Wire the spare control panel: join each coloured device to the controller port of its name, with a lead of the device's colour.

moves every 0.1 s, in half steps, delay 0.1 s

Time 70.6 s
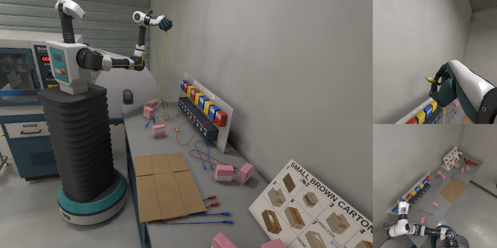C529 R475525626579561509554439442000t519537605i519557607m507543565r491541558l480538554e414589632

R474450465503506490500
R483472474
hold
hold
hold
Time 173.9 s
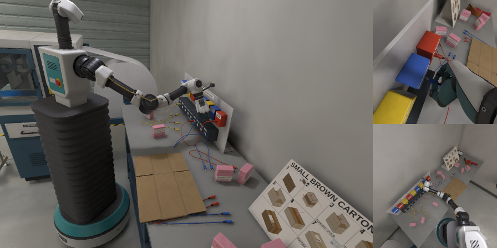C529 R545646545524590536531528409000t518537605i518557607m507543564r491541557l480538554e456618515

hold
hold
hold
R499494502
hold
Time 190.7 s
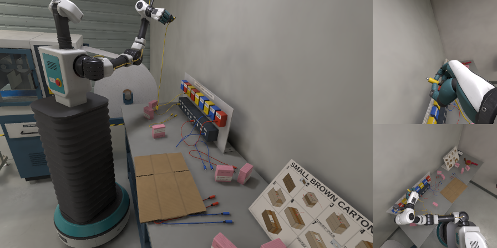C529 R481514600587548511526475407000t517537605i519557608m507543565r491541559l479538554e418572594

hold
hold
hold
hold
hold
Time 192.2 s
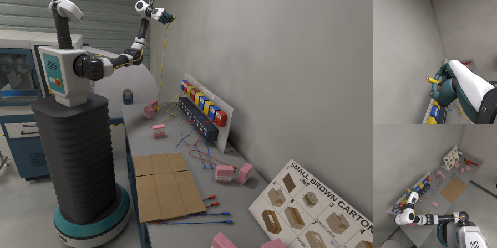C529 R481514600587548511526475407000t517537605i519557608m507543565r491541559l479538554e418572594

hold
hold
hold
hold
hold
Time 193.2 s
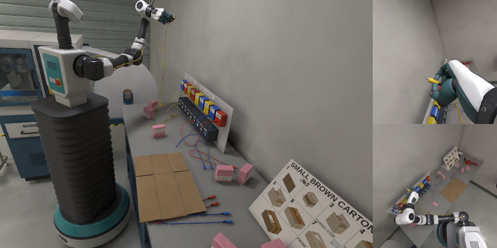C529 R481514600587547510525474407000t517537605i519557608m507543565r491541559l479538554e418572595

R431520474486512499500
R431558474483516499500
R449590475484514500500
R469604478487512500500
R486614476490508500500
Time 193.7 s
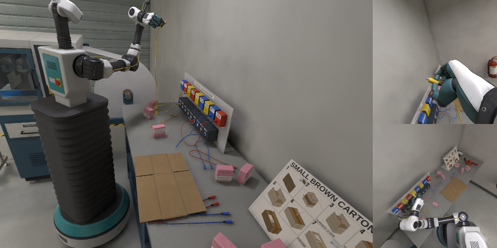C529 R467524594588547496516463409000t517537605i519557608m507543565r491541559l479538554e411586597

R493614474490506500500
R498608460490506500500
R501598447490504500500
R506588431488502499500
R509582421490498497500
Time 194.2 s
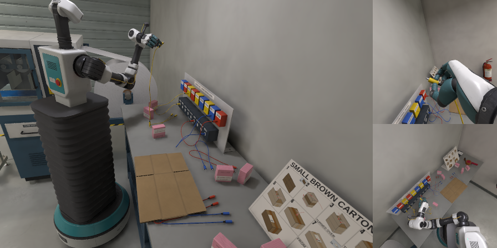C529 R466552585588546488512455412000t517537605i519557608m507543565r491541559l479538554e406616589

R508578415490496497500
R505576412490496497500
R505576415488496496500
R509578418490494497500
R515582420490492497500
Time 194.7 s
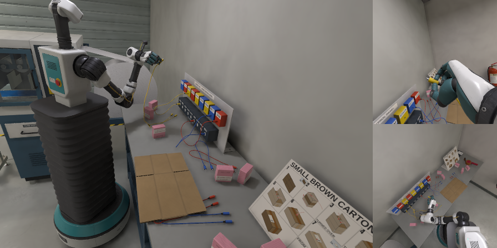C529 R469573564590542487513446417000t517537605i519557608m507543565r491541559l479538554e407641567

R520582422490490497500
R529584431491488498500
R537588443492488501500
R548590459493488502500
R555592472495490503500
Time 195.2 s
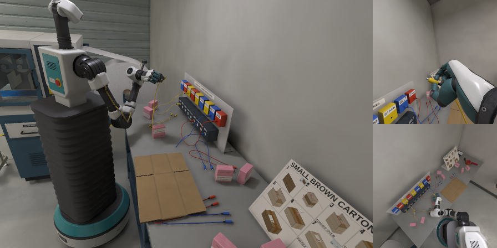C529 R476595546592539493520439423000t517537605i519557608m507543565r491541559l479538554e415654521

R561592487499490507500
R564590497501492511500
R567590502506494515500
R569590506509498517500
R567588512514500521500
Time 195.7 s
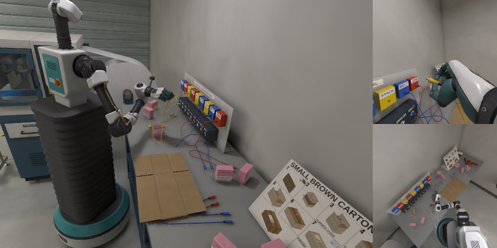C529 R493620542590545501530440426000t517537605i519557608m507543565r491541559l479538554e423645490

R565588518517502526500
R559588528521504529500
R553590539524504531500
R547590547525506533500
R542590553527506534500
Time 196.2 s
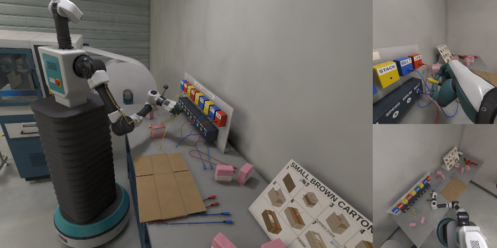C529 R509644547578563507539461417000t517537605i519557608m507543565r491541559l479538554e425646497

R538588558528508535500
R534588560530510536500
R531582557532512540500
R528574552532514543500
R528554539530514539500
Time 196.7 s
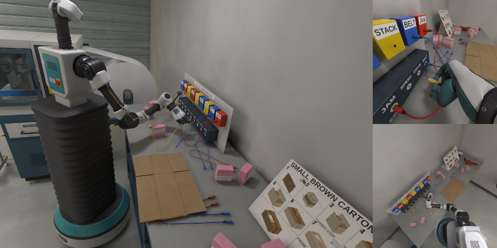C529 R518668561556581520539497408000t517537605i519557608m507543565r491541559l479538554e428648518

R526536525527512534500
R521516512520508526500
R513506505515506520500
R506500502508504509500
R500496500503502502500
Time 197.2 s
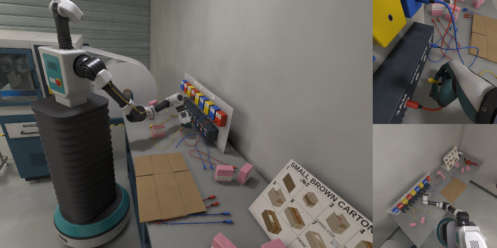C529 R524679568535587534527525407000t517537605i519557608m507543565r491541559l479538554e436641527

hold
hold
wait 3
R500496500
hold
hold
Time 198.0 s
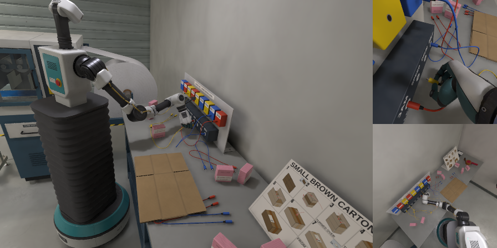C529 R524679568534587535526527407000t517537605i519557608m507543565r491541559l479538554e437641527

hold
R503496502500496503500
R511496506499492504500
R515494507499490504500
R513494505499490504500
R511494506500492503500
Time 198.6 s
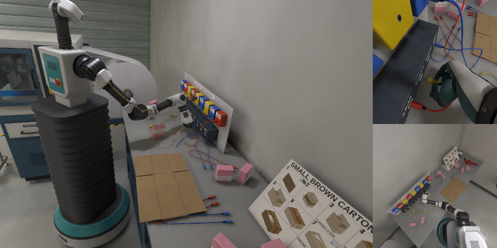C529 R526679569530588536529527408000t517537605i519557608m507543565r491541559l479538554e438639529

R509494505
R508496503
R508496503
R506494505
R506492505
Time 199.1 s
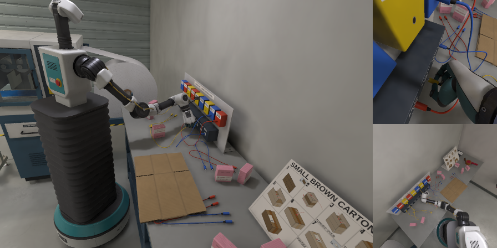C529 R529678571527589537532528409000t517537605i519557608m507543565r491541559l479538554e440637531

R509490507
R511490509
R514490511
R514492511
R519492512
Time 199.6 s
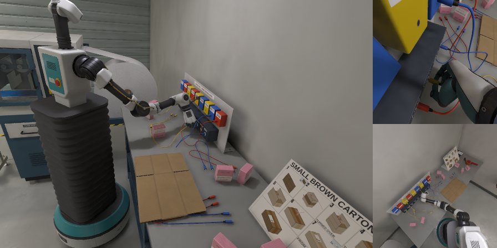C529 R530678571527589537531528409000t516537605i518558608m507543565r491541559l479538554e441636534

R520492513
hold
R511492511
hold
hold
hold
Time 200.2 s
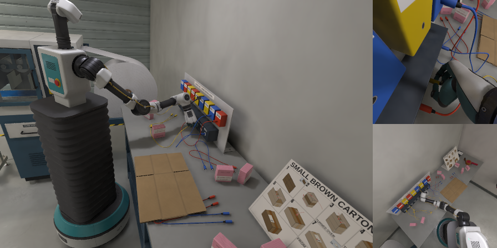C529 R532678571527589536531528409000t515537605i518558608m507543565r491541559l479538554e442634536

R513492513
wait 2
R505492509
R498492506
R493492502
R490494503
R490492503
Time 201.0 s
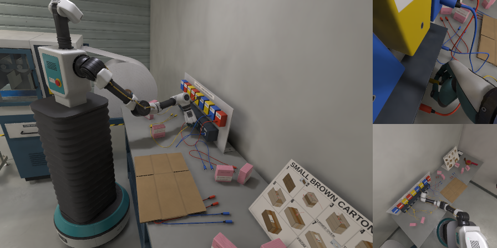C529 R532678571528589537531528409000t516537605i518558608m507543565r491541559l479538554e441635534

hold
hold
Rt504518488i505479485
Rt501507496i501492496
R495494503t500499500i500501500
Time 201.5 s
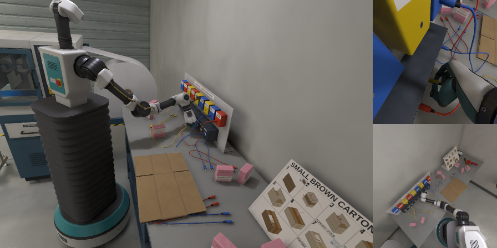C529 R531678571528589537532528409000t517537605i518558608m507543565r491541559l479538554e441636533

R496494502t500497500i500503500
Rt500495500i500504499
Rt500489502i499508499m500500504r500500502l500500502
Rt500492502i499507499m500500506
Rt500496501i499504500m499500506r499501504l500501504
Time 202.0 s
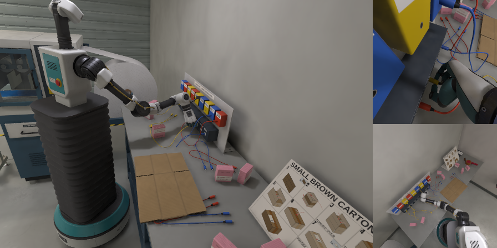C529 R531677572528589537532528409007t517531606i518564608m507543566r491541559l479538555e441636533

Rm499500505r499500504l500500503
Ri500499500m500500504r499501503l500500503
R496494499498500496500r500500502
R492482497491498485500r500500502
R487466490482494471500
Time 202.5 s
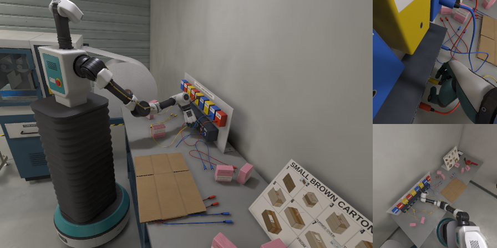C529 R531677572528589537532527409013t517527607i517568608m506543574r490541564l479539559e441636533

R468446473473492456500r500499501
R446430452469492448500r500499501
R428424436468492450500
R422422428471492457500
R426416429472494461500
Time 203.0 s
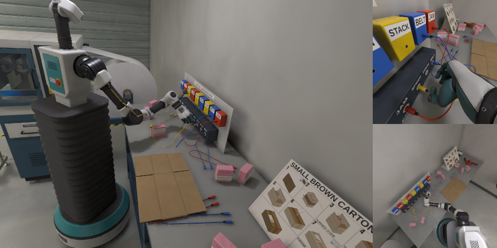C529 R523664562557580520542494409013t517527607i517567608m507543574r490540566l479539559e430646519

R433406433471494462500
R438398443470492464500
R434398458470488467500
R418418484473478479500
R405446512473464492500
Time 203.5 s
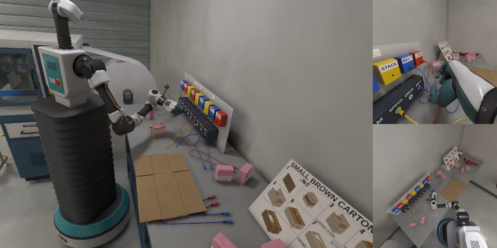C529 R506641546579561508541459418013t517527607i517567608m507543574r490540566l479539559e425645495

R402492540480452510500
R412532561484446523500
R420558572487444533500
R428568576488446534500
R429574574491446534500
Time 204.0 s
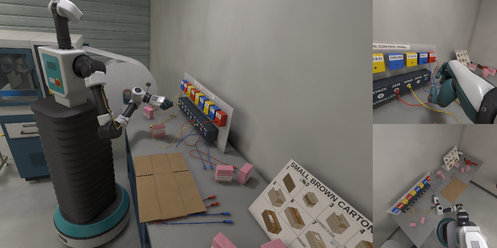C529 R483641556565571527572453449013t517527607i517567608m507543574r490540566l479539559e408650488

R429578571493446535500
R425580566494446536500
R423580559494446536500
R419582545494446533500
R417582534495446529500
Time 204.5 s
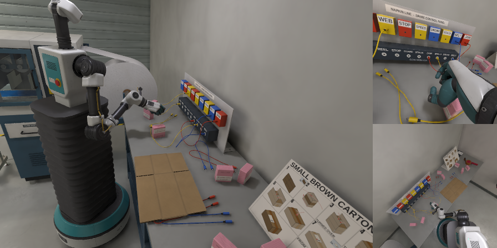C529 R464661573524587543597477491013t517527607i517567608m507543574r490540566l479539559e389655491

R429582523495452526500
R449576516494458521500
R479564511495468513500
R498550509494476511500
R505526507
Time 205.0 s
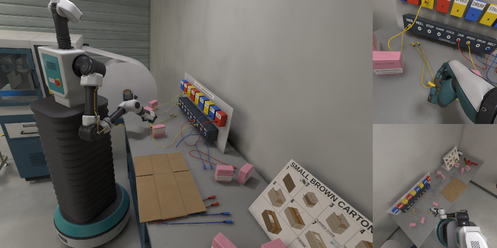C529 R448681578490591541596497529013t517527607i517567608m507543574r490540566l479539559e387653485

R503508505499494502500
hold
hold
hold
R499498502
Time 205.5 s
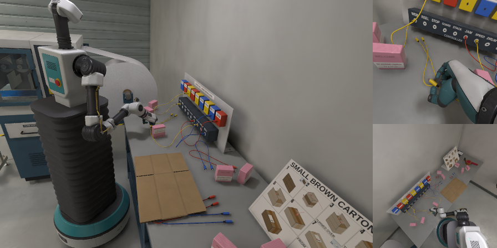C529 R449685579486591539594500535013t517527607i517567608m507543574r490540566l479539559e391652483

hold
R499500504
R499500507
hold
hold
hold
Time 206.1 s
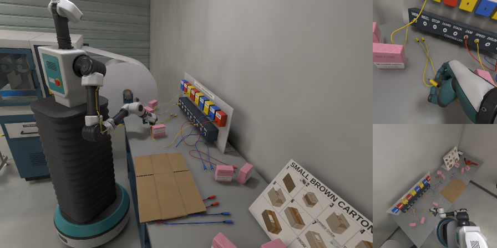C529 R449685580486591539594500535013t517527607i517567608m507543574r490540566l479539559e390652484

R502508501
R507520501
R510526500499500502500
R510524503
R509522505
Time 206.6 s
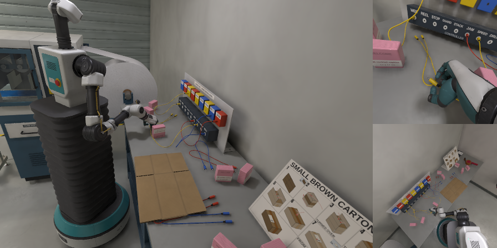C529 R450689579485591538594500535013t517527607i517567608m507543574r490540566l479539559e391652484

R506522505
R506520505
R506516505
R505510504
R500506503
